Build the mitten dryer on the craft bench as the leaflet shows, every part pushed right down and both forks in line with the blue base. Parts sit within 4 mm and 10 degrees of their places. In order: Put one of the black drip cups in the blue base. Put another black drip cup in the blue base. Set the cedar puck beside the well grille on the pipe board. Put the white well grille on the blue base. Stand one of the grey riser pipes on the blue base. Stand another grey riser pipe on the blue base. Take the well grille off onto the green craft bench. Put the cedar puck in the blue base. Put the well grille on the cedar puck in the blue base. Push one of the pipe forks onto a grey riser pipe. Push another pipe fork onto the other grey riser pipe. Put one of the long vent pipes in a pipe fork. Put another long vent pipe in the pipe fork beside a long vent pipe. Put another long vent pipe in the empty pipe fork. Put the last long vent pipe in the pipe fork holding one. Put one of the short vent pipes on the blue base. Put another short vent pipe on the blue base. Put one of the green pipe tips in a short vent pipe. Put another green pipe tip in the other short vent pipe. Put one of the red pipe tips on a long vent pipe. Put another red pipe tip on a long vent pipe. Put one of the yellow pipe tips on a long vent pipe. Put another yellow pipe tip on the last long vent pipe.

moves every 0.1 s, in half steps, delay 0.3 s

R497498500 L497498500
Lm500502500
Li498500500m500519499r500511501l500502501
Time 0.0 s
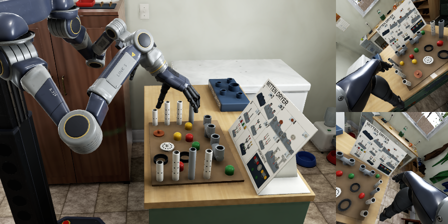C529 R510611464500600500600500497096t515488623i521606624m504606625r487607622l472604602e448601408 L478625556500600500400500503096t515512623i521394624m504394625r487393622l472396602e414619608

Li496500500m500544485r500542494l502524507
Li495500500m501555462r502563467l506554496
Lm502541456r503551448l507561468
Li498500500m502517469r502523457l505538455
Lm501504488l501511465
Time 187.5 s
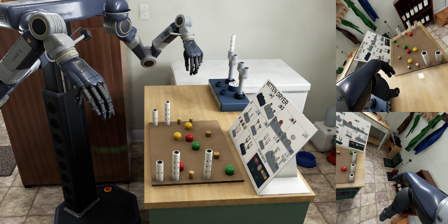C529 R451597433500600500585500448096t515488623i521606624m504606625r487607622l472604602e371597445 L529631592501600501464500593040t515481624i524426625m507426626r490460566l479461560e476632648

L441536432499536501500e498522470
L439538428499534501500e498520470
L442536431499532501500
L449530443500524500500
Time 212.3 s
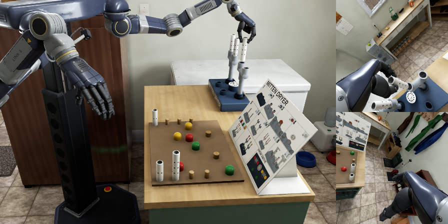C529 R451597433500600500585500448096t515488623i521606624m504606625r487607622l472604602e371597445 L601602626500600500400500510017t515471624i524439625m506439625r490457556l478458551e508588643

hold
L494502497
L491506495
L491508495
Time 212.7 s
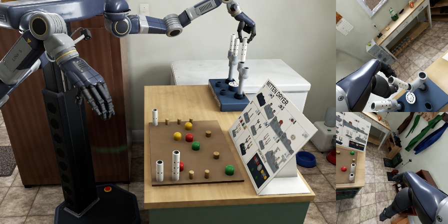C529 R451597433500600500585500448096t515488623i521606624m504606625r487607622l472604602e371597445 L601602626500600500400500510017t515471624i524439625m506439625r490457556l478458551e508588643

L493508496
L494512497
L496518499
L497518500
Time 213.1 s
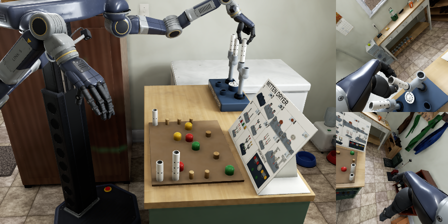C529 R451597433500600500585500448096t515488623i521606624m504606625r487607622l472604602e371597445 L600604625500600500400500510017t515471624i524439625m506439625r490457556l478458551e508590644

L496518502
L496516502
L496514502
L497508500
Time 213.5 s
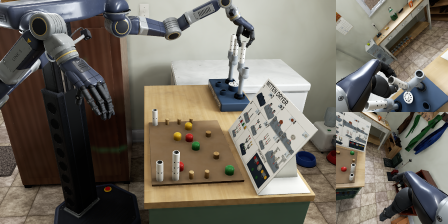C529 R451597433500600500585500448096t515488623i521606624m504606625r487607622l472604602e371597445 L600608624500600500400500510017t515471624i524439625m506439625r490457556l478458551e507593644

L497502500
hold
Lm500506498
hold
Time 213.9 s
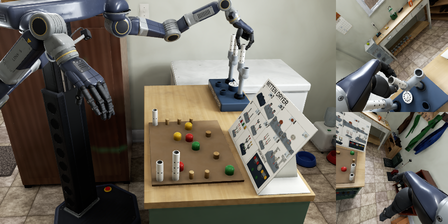C529 R451597433500600500585500448096t515488623i521606624m504606625r487607622l472604602e371597445 L600610624500600500400500510017t515471624i524439625m506439625r490457556l478458551e506595644

hold
L497500500t501489497i499506498m500504498
Lt500497499i500502499m500501499
L497500500t500501500i500499500m500499500
Lt500502500i500498500m500498500
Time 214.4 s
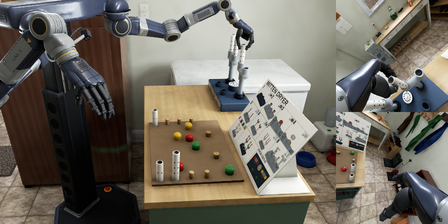C529 R451597433500600500585500448096t515488623i521606624m504606625r487607622l472604602e371597445 L599610624500600500400500510017t515471624i524439625m506439625r490457556l478458551e506595644

Lt500503500i500496500m500497500
Lt500504500i500495500m500495500
Lt500508500i500491500m500490500r500500503l500500503
Lt500505500r500502506l501502505
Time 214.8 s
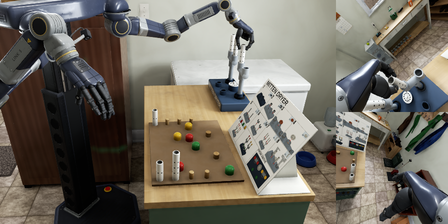C529 R451597433500600500585500448096t515488623i521606624m504606625r487607622l472604602e371597445 L599610624500600500400500510021t515473625i524437625m506437625r490457556l478458551e506595644

L497490500t500502500m500495500r500501504l500501503
L496468502t500502500i499497500m500497500r500502505l501502505e504476501
L490454490r500501504e507468501
L475466460500502500500t500501500r500502503
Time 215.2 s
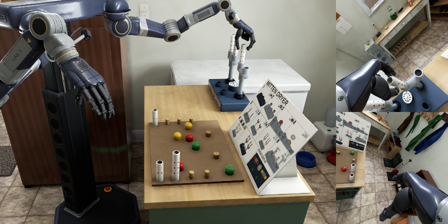C529 R451597433500600500585500448096t515488623i521606624m504606625r487607622l472604602e371597445 L599610624500600500400500510037t515479625i524428625m506428625r490458560l478459555e507595644

L459490427500504500500r500500502l500500502
L449512412r500500502
L447524408500504500500
L447526405500506500500e500530486
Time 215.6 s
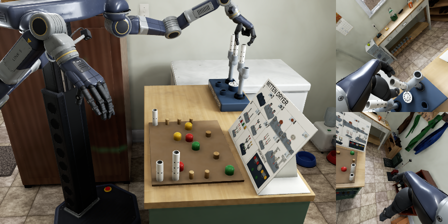C529 R451597434500600500585500448096t515488623i521606624m504606625r487607622l472604602e371597445 L596603618500600499401500511040t515481625i523426625m506426625r490460565l479461559e507593644

L447526408500506500500e502524483
L446526409500506503500e505524477
L447526408499506501500e508522472
L447526405500506500500
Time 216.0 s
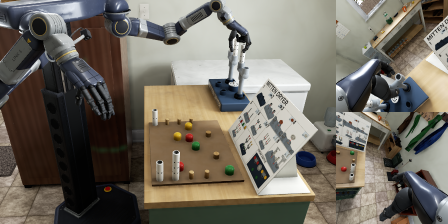C529 R451597433500600500585500448096t515488623i521606624m504606625r487607622l472604602e371597445 L585609598501600500401501514040t515481625i523426625m506425625r490460566l479461560e506601642

L447528408500506500500
L447528408499508501500
L447526408499508501500e513512457
L447526408500506500500e513508457
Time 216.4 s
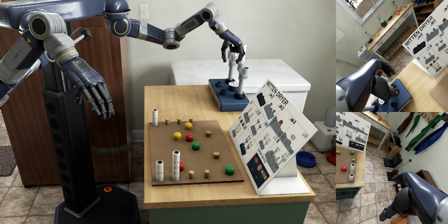C529 R451597433500600500585500448096t515488623i521606624m504606625r487607622l472604602e371597445 L573615577501600500402501518040t515481625i523426625m506425625r490460566l479461560e508606635

L449526409500506500500
L449526409500508500500
L447526408500508500500
L447526408500508500500e510504440
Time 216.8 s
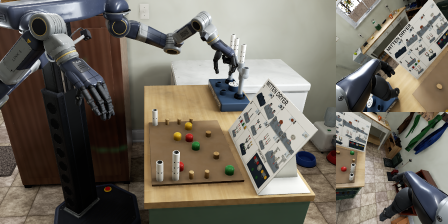C529 R451597433500600500585500448096t515488623i521606624m504606625r487607622l472604602e371597445 L562621557501600500403501523040t515481625i523426625m506425625r490460566l479461560e510609625

L447528411500508500500e509500439
L447526411499506501500e506502436
L449526409499506501500e503502431
L449526409500508500500e498500426
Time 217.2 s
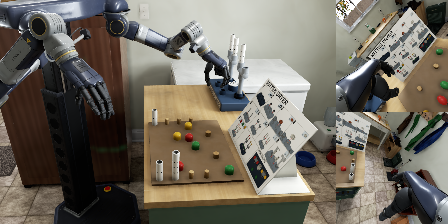C529 R451597433500600500585500448096t515488623i521606624m504606625r487607622l472604602e371597445 L552626538500600500404500528040t515481625i523426625m506425625r490460566l479461560e512610615

L449526409499508499500e494500428
L447528408499506499500e491498425
L447528411500506500500e486496423
L447524411500506500500e481494421
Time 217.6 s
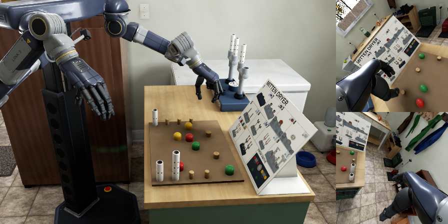C529 R451597433500600500585500448096t515488623i521606624m504606625r487607622l472604602e371597445 L539633515500600500406500534040t515481625i523426625m506425625r490460566l479461560e512610596

L449524409499506499500e477494423
L450526411499506499500e471492423
L449526412497506500500e467488421
L449526412
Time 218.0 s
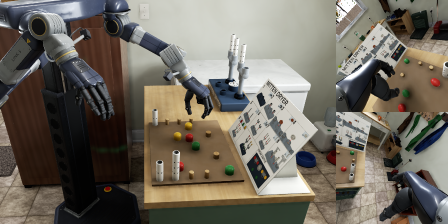C529 R451597433500600500585500448096t515488623i521606624m504606625r487607622l472604602e370597445 L528639495500600501408500538040t515481625i523426625m506425625r490460566l479461560e508609579

L453524419500504500500
L462518436
L471512453
L482506469497502500500
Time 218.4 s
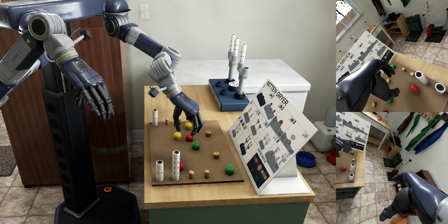C529 R451597433500600500585500448096t515488623i521606624m504606625r487607622l472604602e371597445 L516646475500600501409500542040t515481625i523426625m506425625r490460566l479461560e499606562

L488504483
L494502492
L496500496
hold
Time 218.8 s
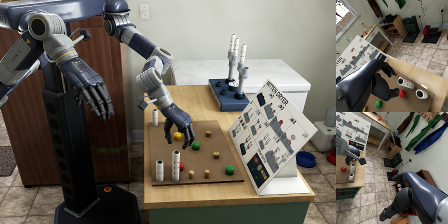C529 R451597433500600500585500448096t515488623i521606624m504606625r487607622l472604602e371597445 L511648465500600501410500543040t515481625i523426625m506425625r490460566l479461560e494605555

hold
hold
hold
hold
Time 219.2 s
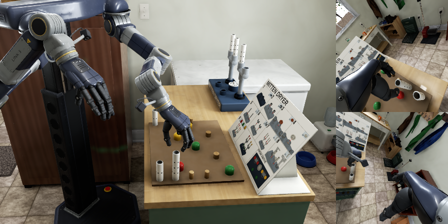C529 R451597433500600500585500448096t515488623i521606624m504606625r487607622l472604602e371597445 L510649463500600500410500543040t515481625i523426625m506425625r490460566l479461560e493605554

hold
L502500507
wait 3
L499514501t501497500i500501500m500501500
L499530501t501492498i500504499m500503499r500500498l500500499
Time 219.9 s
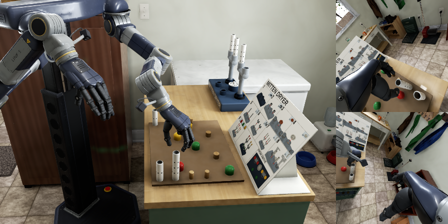C529 R451597433500600500585500448096t515488623i521606624m504606625r487607622l472604602e371597445 L510649464500600500410500543040t515481625i523426625m506425625r490460566l479461560e493605554

L499538501t500497500i500501500m500501500r500500499l501500500
L499536501t500501500i500501500m500501500r500500501
L499528501r500500501e496504499
L499520504
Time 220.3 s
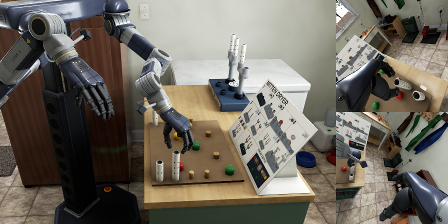C529 R451597433500600500585500448096t515488623i521606624m504606625r487607622l472604602e371597445 L510653463500600500410500543033t515476624i523428625m506427625r490460565l478461559e492607554

hold
hold
hold
L499500501t500496500i500503500m500504500
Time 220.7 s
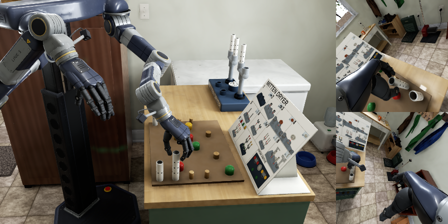C529 R451597433500600500585500448096t515488623i521606624m504606625r487607622l472604602e371597445 L510659463500600500410500543036t515478624i523428625m506427625r490460566l479461560e491608554

L499502501i500504500
Lt500496500i500504500m500505500
Lt500496500i500504500m500504500
Li500504500m500504500
Lt500497500i500504500m500505500
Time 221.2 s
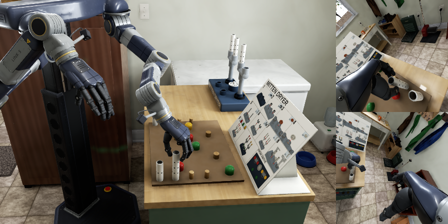C529 R451597433500600500585500448096t515488623i521606624m504606625r487607622l472604602e371597445 L510660463500600500410500543029t515475624i523431625m506431625r490460566l479461560e491608554

L499498504t500496500i500504500m500505500
Lt500499500i500504500m500505500
L499496504t500501500i500505500m500499500
L499484504t500494499i500501500m500502499
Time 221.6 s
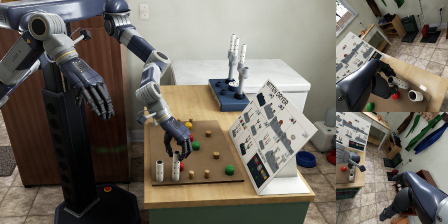C529 R451597433500600500585500448096t515488623i521606624m504606625r487607622l472604602e371597445 L510660463500600500410500543022t515472624i523435625m506435625r490460566l479461560e491608554

L500470503t501487497i500502499m500504498r500500497l500500498
L500476503l500500497
Lt501490497i499504498m500505498r500500497
Lt501490497i499506498m500507498r500500497l501500497
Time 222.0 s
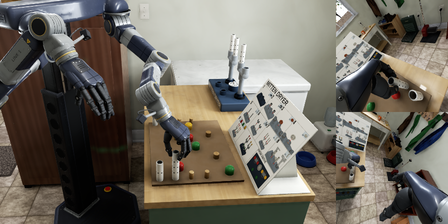C529 R451597433500600500585500448096t515488623i521606624m504606625r487607622l472604602e371597445 L510659463500600500410500543021t515473625i524438626m506437625r490460566l479461560e491608554

Lr500500497
Lr500500497l501500498
Lt501489498r500500497l500500498
L499494504t501488497l500500498
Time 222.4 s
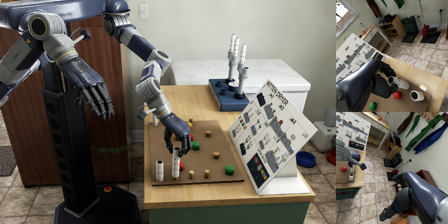C529 R451597433500600500585500448096t515488623i521606624m504606625r487607622l472604602e371597445 L510656463500600500410500543018t515471624i524437625m507437625r490460562l479461556e492607554

L499474504r500499497l500500498
L500450506t501487497l500499498
L505428513m499507497
L513416527t501487496i499506498r499499499
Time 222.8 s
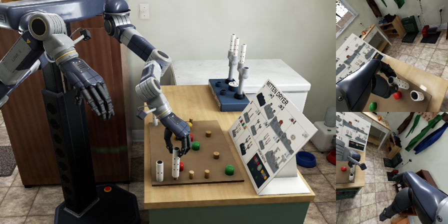C529 R451597433500600500585500448096t515488623i521606624m504606625r487607622l472604602e371597445 L510655463500600500410500543018t515471624i524438625m507438626r490460559l479461553e492607554

L526418548500498500500l500499499e539470529
L541430567t501485496i499507498m500508497r499499499
L550448581500498500500r500498499l500499499
L553462589
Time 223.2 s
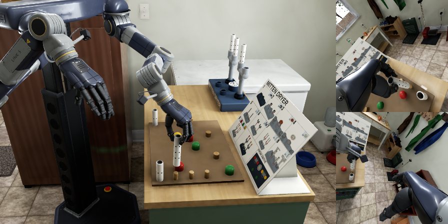C529 R451597433500600500585500448096t515488623i521606624m504606625r487607622l472604602e371597445 L512639467500600500410500543018t515470624i524438625m506438625r490459557l479460552e498601558

L553472592501498501500
L556476592501496501500e534504571
L556476592e530502573
L556476592500496500500e524504573
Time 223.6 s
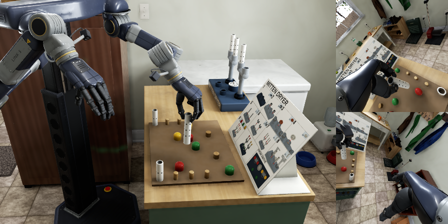C529 R451597433500600500585500448096t515488623i521606624m504606625r487607622l472604602e371597445 L522629481500600499409501542018t515470624i524438625m506438625r490457556l478458551e506602569

L554476591e518504570
L554476591500496500500e514502569
L556476592e510500568
L556476592501496501500e507500568
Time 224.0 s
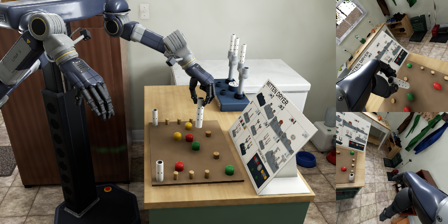C529 R451597433500600500585500448096t515488623i521606624m504606625r487607622l472604602e370597445 L536624504500600499408500539018t515470624i524438625m506438625r490457556l478458551e513603589

L554476594501496501500e504498565
L554476591501496499500e501498562
L554476591501496499500e498496559
L554476591500496500500e496494557
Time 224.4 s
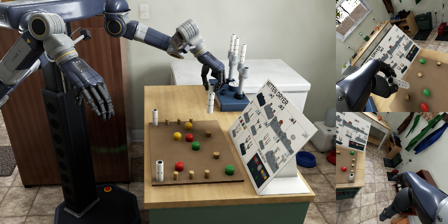C529 R451597433500600500585500448096t515488623i521606624m504606625r487607622l472604602e370597445 L547619521500600500407500537018t515470624i524438625m506438625r490457556l478458551e515604601

L556476592500496500500e494494552
L554476591500496500500e494492550
L554476591500496500500e494490544
L554476591500496500500e494486541
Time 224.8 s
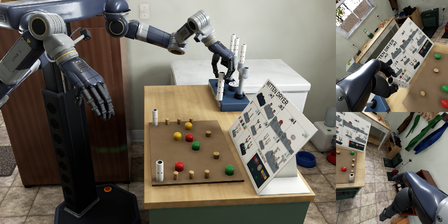C529 R451597433500600500585500448096t515488623i521606624m504606625r487607622l472604602e370597445 L561613543500600500406500534018t515470624i524438625m506438625r490457556l478458551e514603618

L554476591500496500500e494484538
L554476591501496499500e494484533
L554476591501496499500t502485496e495480528
L554476591e496474527
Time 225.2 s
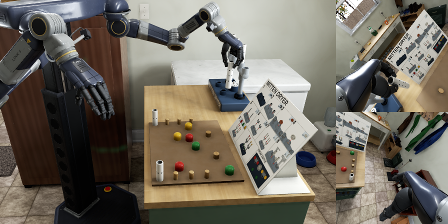C529 R451597433500600500585500448096t515488623i521606624m504606625r487607622l472604602e371597445 L574609563500600500405500531018t515470624i524438625m506438625r490457556l478458551e513600627

L553476589499498499500
L553476589499496499500
L551476588
L550478584
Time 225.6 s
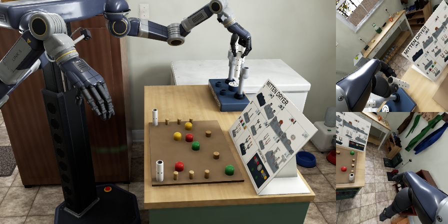C529 R451597433500600500585500448096t515488623i521606624m504606625r487607622l472604602e370597445 L587603582500600500404500529018t516470625i524438625m506438625r490457556l478458551e512595633

L540482568501498499500
L528488552
L518498534
L510506518500498500500
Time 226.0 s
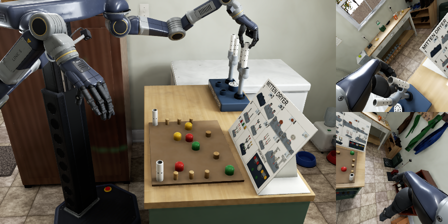C529 R451597433500600500585500448096t515488623i521606624m504606625r487607622l472604602e370597445 L598599601500600500404500528018t516470625i524438625m506438625r490457556l478458551e513588635

L503508508
L499506504
L497504503
L497500500
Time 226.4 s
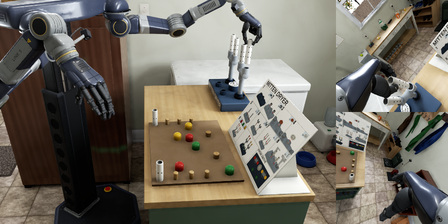C529 R451597433500600500585500448096t515488623i521606624m504606625r487607622l472604602e370597445 L602599607500600500404500527018t516470625i524438625m506438625r490457556l478458551e513586634

hold
hold
hold
hold
L494498497
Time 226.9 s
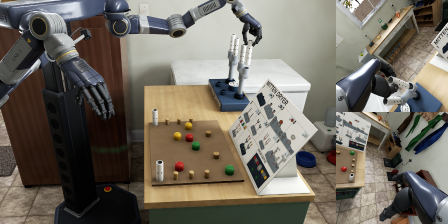C529 R451597433500600500585500448096t515488623i521606624m504606625r487607622l472604602e370597445 L603600607500600500404500527018t516470625i524438625m506438625r490457556l478458551e513587634

hold
hold
hold
L494506497
L491512495e496506507
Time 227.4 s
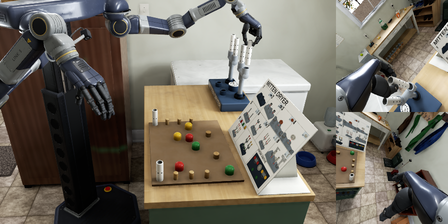C529 R451597433500600500585500448096t515488623i521606624m504606625r487607622l472604602e370597445 L602600607500600500404500527018t516470625i524438625m506438625r490457556l478458551e513587635

L490514496e496508507
L491512497
L494516497
L496520499
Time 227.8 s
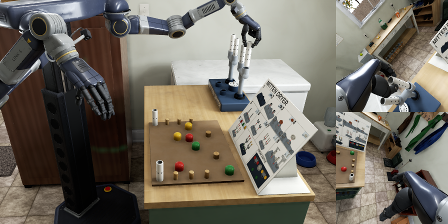C529 R451597433500600500585500448096t515488623i521606624m504606625r487607622l472604602e370597445 L601602606500600500404500526018t516470625i524438625m506438625r490457556l478458551e512589636

L497520500501500499500
L499520499504500498500
L498520496
L497516494504502498500
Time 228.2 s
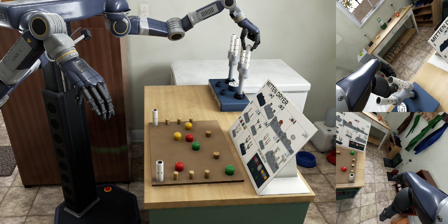C529 R451597433500600500585500448096t515488623i521606624m504606625r487607622l472604602e370597445 L601606606500600500404500526018t516470625i524438625m506438625r490457556l478458551e511591636

L497510497
L497502500
hold
hold
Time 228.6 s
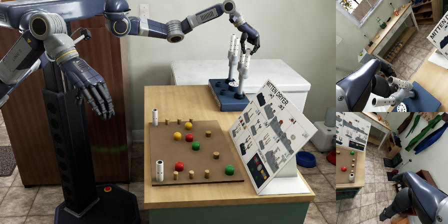C529 R451597433500600500585500448096t515488623i521606624m504606625r487607622l472604602e370597445 L601610605501600503404500527018t516470625i524438625m506438625r490457556l478458551e511594636

hold
hold
hold
L497500503
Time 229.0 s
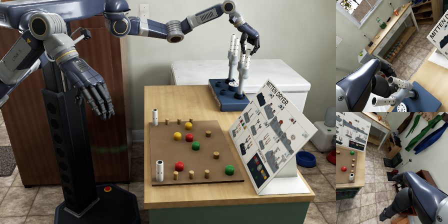C529 R451597433500600500585500448096t515488623i521606624m504606625r487607622l472604602e370597445 L601610605501600503404500527018t516470625i524438625m506438625r490457556l478458551e511594636

hold
hold
L499500501t502489497i498505499m500506498
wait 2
Lt501495499i500503499m500503499
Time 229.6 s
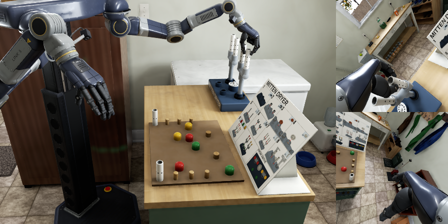C529 R451597433500600500585500448096t515488623i521606624m504606625r487607622l472604602e370597445 L601610605501600503404500527018t516470625i524438625m506438625r490457556l478458551e511594636

L497498503t499500500i501500500m500501500
Lt500501500i501499500m500499500
Lt500502500i500497500m500497500
Lt500503500i500496500m500496500
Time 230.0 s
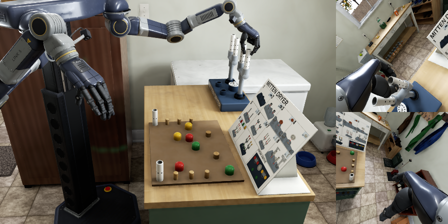C529 R451597433500600500585500448096t515488623i521606624m504606625r487607622l472604602e370597445 L601610605501600504404500527019t516472625i524437625m507437626r490457556l478458551e511594636

Lt500507500i500492500m500491500r500501502l500501501
Li500493500m500492500r500503503l501502505
Lt499505500r500501505l500501504
L497498500i499498500r500501503l501502504
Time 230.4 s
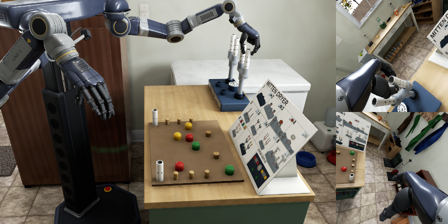C529 R451597433500600500585500448096t515488623i521606624m504606625r487607622l472604602e370597445 L601610605501600504404500527026t516474625i524434625m507434626r490457556l478458551e511594636

Lt499499500i500501500m500501500r500499504l500501504
L497484500t500501500i500498500m500499500r500500504l501501504
L497460500l500499503
L486438495500502500500r500500502l500500502
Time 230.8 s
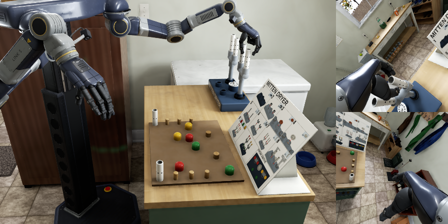C529 R451597433500600500585500448096t515488623i521606624m504606625r487607622l472604602e370597445 L601610605501600503404500527038t515480625i524428625m507427626r490459561l479461556e511594636

L466424487500506500500r500500502l500500501
L440446479500514500500r500501501e493490519
L417490471499520501500r500501501e478530532
L409526465499526501500e472558529
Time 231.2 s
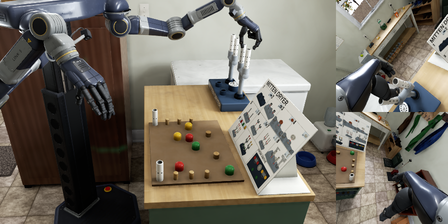C529 R451597433500600500585500448096t515488623i521606624m504606625r487607622l472604602e370597445 L598599604501600504404500529040t515481625i524426625m507426626r490459565l478461560e512589636

L410544464499530501500e469566523
L412552465499532501500e468564519
L412554465500534503500
L412552465500536503500
